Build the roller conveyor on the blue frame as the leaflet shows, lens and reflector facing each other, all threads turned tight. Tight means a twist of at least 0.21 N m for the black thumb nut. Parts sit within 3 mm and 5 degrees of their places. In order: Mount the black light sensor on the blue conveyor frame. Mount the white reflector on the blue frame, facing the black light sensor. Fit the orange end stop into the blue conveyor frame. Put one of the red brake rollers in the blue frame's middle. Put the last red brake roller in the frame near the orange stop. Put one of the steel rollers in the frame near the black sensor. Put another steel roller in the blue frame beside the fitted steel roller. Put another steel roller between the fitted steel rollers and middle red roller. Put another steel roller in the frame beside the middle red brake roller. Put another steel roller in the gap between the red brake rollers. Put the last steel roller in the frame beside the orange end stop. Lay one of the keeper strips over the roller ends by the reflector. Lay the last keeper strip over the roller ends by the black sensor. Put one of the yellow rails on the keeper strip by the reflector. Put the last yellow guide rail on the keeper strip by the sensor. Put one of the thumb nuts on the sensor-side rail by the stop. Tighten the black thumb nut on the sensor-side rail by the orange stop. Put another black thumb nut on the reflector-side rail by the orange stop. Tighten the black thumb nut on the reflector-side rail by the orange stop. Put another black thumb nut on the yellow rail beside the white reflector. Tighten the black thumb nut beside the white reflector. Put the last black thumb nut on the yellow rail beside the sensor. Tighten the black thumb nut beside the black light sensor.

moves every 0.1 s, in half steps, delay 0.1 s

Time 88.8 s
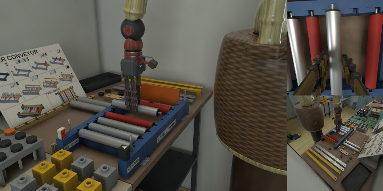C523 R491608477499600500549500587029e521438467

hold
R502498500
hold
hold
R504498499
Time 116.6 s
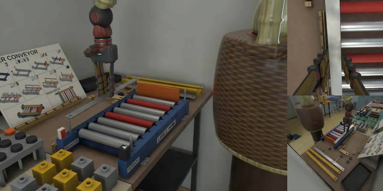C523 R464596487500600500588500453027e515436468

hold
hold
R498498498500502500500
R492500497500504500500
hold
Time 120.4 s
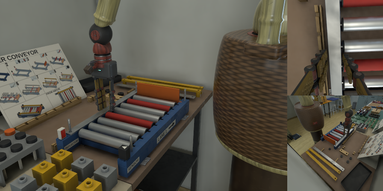C523 R462610486500600500587500451035e510448469

R504458503500498500500
R510438514500486502500
R522432529500474500500
R535442557500464500500
R546460581500458500500
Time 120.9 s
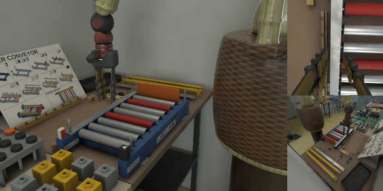C523 R465597491499600501593501464035e517436472

R552476594500456498500
R554486596500454498500
R554492596500454498500
R554494594500456500500
R554494594502456500500
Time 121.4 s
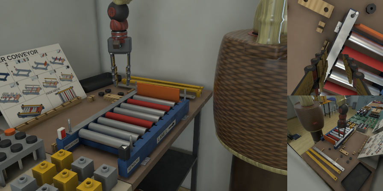C523 R477593515499600500600501502035e525434485

R556496594502454498500
R554498596502454498500
R554502596502454500500
R554504596502454500500
R554508596502454500500
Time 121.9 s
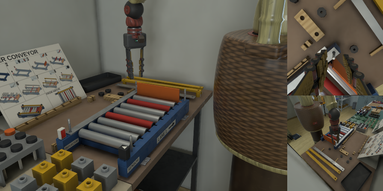C523 R492593541499600500590501544035e535437500

R552516594502454500500
R550526590502456498500
R546544579502456498500
R538558566502458500500
R525564540502468500500
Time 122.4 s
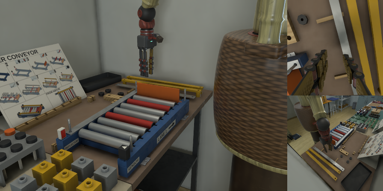C523 R506602568500600499560501580035e544450518

R510558517504478501500
R502542500
R501524496
R501508496502500500500
hold
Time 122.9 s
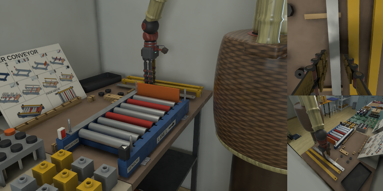C523 R508615572500600500549500587035e543459521

hold
hold
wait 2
R500498498
hold
hold
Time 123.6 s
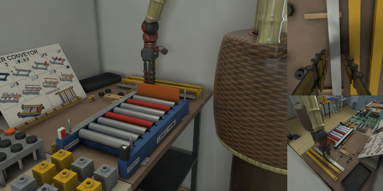C523 R508615572500600501549500587035e543459521

hold
R502506498
R502516498
R502524498
R502524502
R502520500
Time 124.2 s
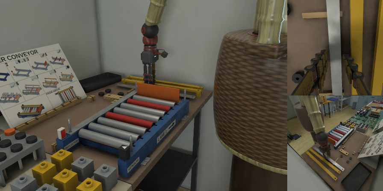C523 R508620572500600500549500587035e542464522

R502512498
hold
hold
Re490508513
R502498498500500500465
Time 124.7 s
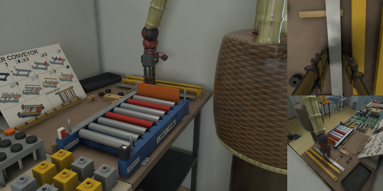C523 R508622572500600501549500587035e542465523

hold
hold
hold
hold
R502496500
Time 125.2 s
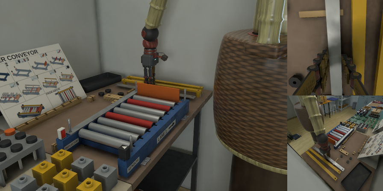C523 R508623572500600501549500587028e541465523

hold
hold
hold
hold
R502482498
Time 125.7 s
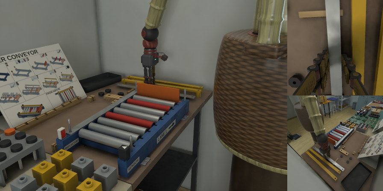C523 R508623572500600501549500587027e541465523

R503466496
R501446494500498500500
R504432482498494500500
R505420466500486500500
R506418444500478500500
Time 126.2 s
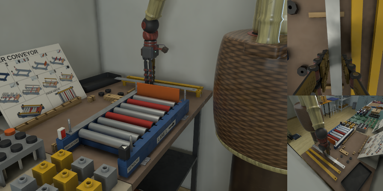C523 R508608568499600501544499590027e543451519

R506426426498472500500
R505440416498468498500
R506454410498466498500
R506464408498464500500
R508472408498464500500
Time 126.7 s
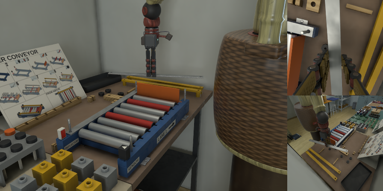C523 R510594545499600501515499599027e544433505

R508476408498464500500
R508480408498464500500
R508484410498466500500
R508488410498466500500
R506490408498464500500
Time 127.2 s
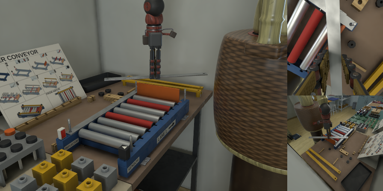C523 R511590523499600501484499599027e543425494

R508492408498464500500
R508494410500464500500
R508496408498464500500
R508496408498466500500
R508496410498466500500
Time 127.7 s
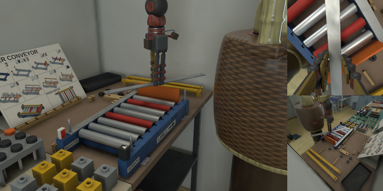C523 R512589495499600501449499586027e539419478

R508496410498464500500
R506496410500464500500
R508500410500464500500
R508502412498466500500
R507508416498468500500
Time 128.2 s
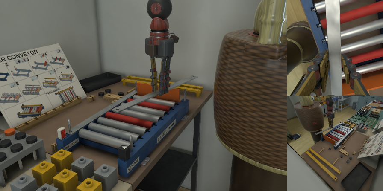C523 R514589470499600501423499564027e534418462

R507518430498472500500
R505524448498480500500
R504524472500490500500
R503518490500496502500
R502508498
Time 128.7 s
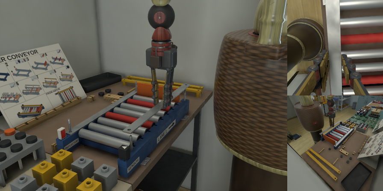C523 R514596458499600500413499550027e529423455

hold
hold
hold
R503500496500498500500
R503502492500496500500
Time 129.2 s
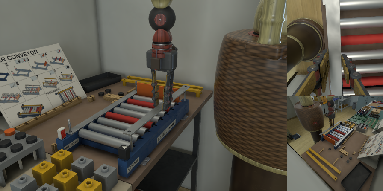C523 R514596458499600500413499550027e528424455

R503500494
hold
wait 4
R504496501
hold
hold
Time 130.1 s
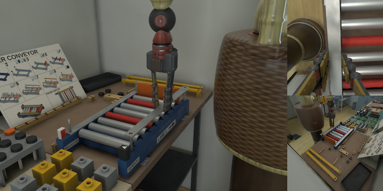C523 R514597458499600500413499549027e528424454

R502496500
hold
R502498500
R502504500
R502508500
R504508499
R504504499
